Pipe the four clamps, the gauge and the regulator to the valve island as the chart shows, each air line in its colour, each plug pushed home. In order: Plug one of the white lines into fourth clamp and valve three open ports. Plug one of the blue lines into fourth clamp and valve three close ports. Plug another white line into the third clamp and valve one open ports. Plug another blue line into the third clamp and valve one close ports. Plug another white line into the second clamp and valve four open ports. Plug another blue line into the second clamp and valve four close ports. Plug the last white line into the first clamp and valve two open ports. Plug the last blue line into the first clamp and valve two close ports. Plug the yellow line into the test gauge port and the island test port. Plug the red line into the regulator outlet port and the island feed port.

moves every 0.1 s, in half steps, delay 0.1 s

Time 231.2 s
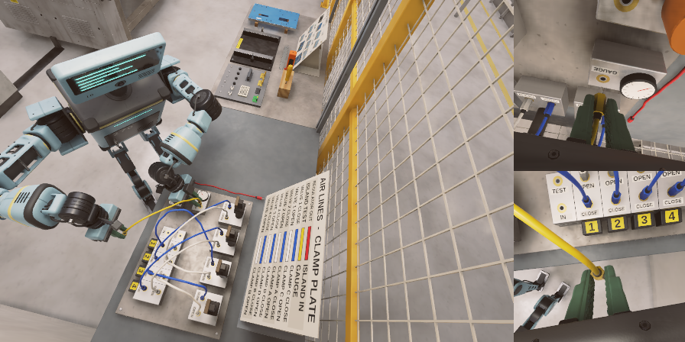C558 R411726314528596496488500401015e320685327 L469741353555582486525500597014e473676428

R500500500
R500500500
L500500500
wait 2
R502500499
hold
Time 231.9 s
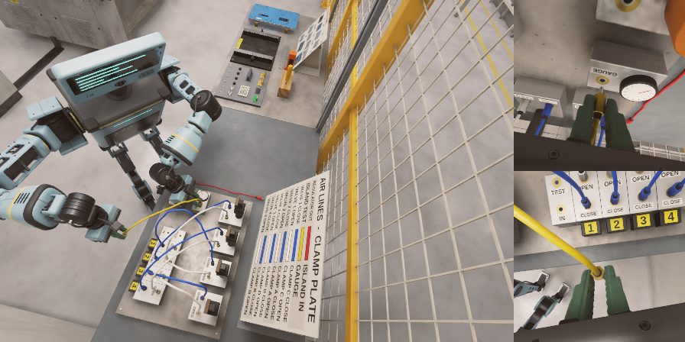C558 R411726314529596496488500401015e320685326 L469742353556582486524500597014e473677428

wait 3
L499502498
L497506499
L497510499
L497512499
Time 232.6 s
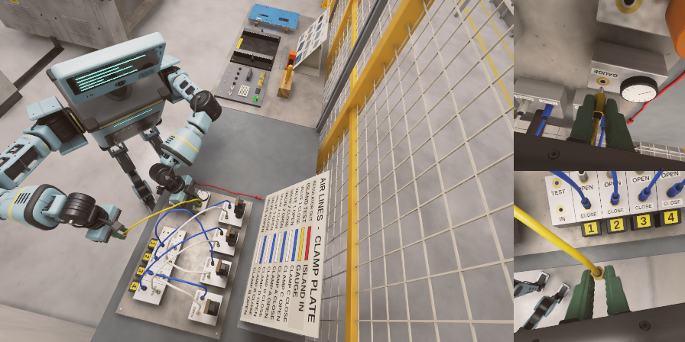C558 R411726314529596496488500401015e320685326 L469742353555582486524500597014e473677427

L500512500
L500512500
L500512500e497500497
L500514500
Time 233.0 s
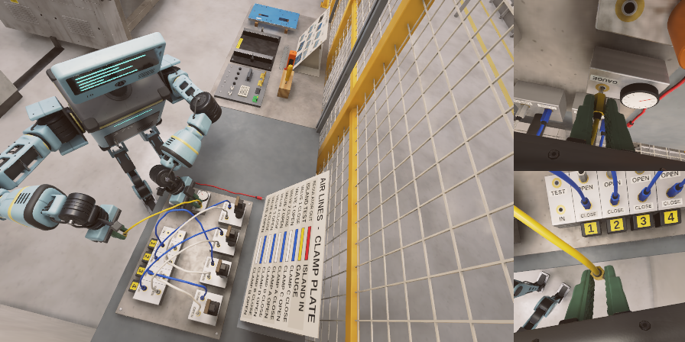C558 R411726314529596496488500401015e320685326 L468745352556582486524500597014e472679427

L501516497
L501518497
L501518497
R502500499 L502520499
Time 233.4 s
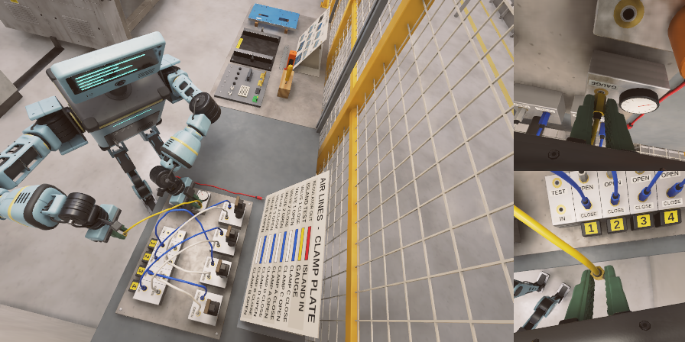C558 R411726314529596496488500401015e320685326 L468746353556582486524500597014e472679426

L502524499
L501528497
L501524497
L501528497
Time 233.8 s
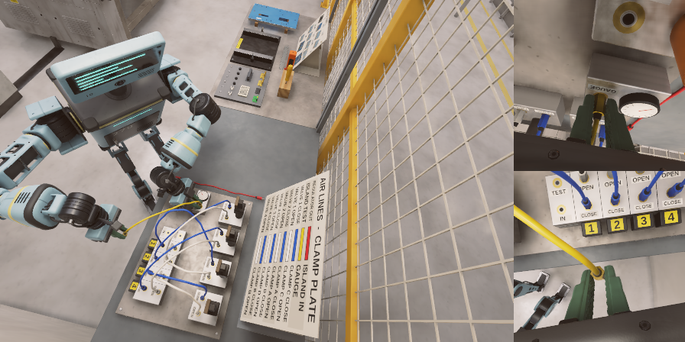C558 R411726314529596496488500401015e320685326 L468748353556581486524500597015e472680426

L501534497
L501500497501500502500
hold
hold
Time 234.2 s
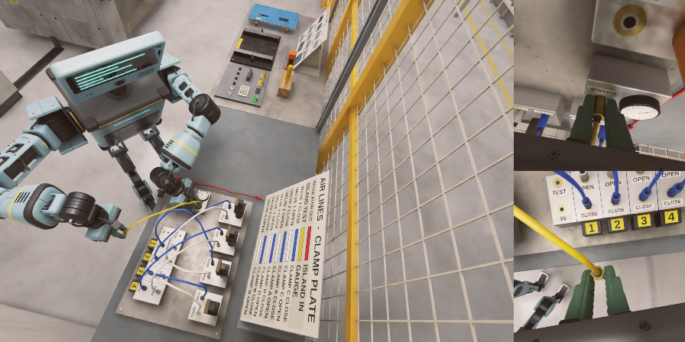C558 R411725314529596496488500401015e320685326 L468748353558581486523500597015e472680426

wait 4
L500500500500500500500
hold
hold
hold
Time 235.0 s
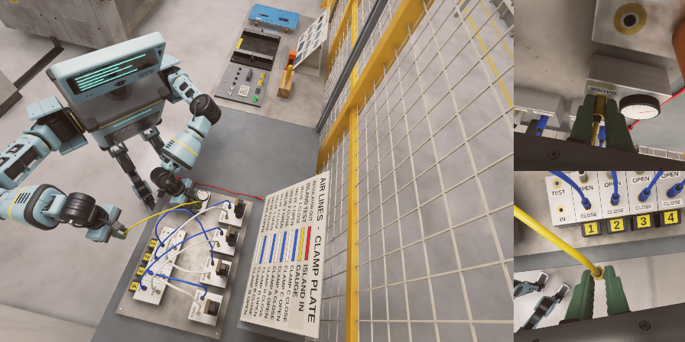C558 R411726314529596496488500401015e320685326 L468748353556581487523500597014e472681426

R503502503499502498500 L500500500500500500510
R509502507500506496500 L500500500500500500509
R518502515500512494500 L496498500
R525502521498518490500 L485494501501502502500
R533504526498522488500 L462484508
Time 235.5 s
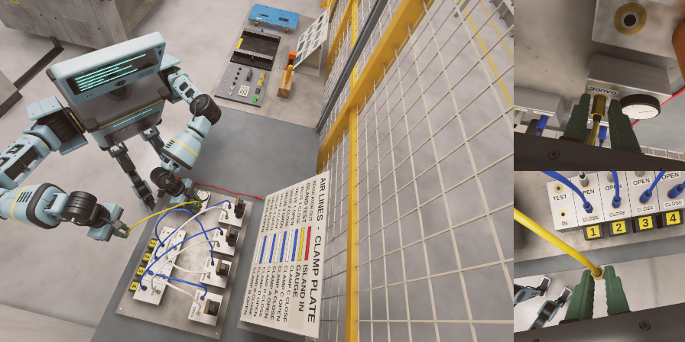C558 R413726315531595495483500401015e321685326 L468748353556581487523500597023e472680426

R536504529495524487500 L443472513500500500504
R542506532494526485500 L437464515
R546506532494528483500e526488501 L449458517501502502507
R550508532494528483500 L483450528501514508500
